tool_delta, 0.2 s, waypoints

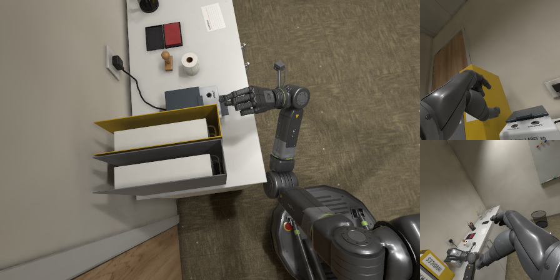R 571 420 236, -95 32 9, 1 -23 97, 96, tips 15 -12 123, 21 106 124, 4 106 125, -13 107 122, -28 104 102. L 8 634 279, -96 26 -12, 23 94 24, 32, tips 15 -14 125, 15 -79 125, 6 -44 75, -10 -40 66, -21 -39 60. Camera 801, -6 97 25, 100 6 0

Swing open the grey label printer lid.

R500500500500500500500 L522489531491483502501t500500500i500500500m500500500l500500500
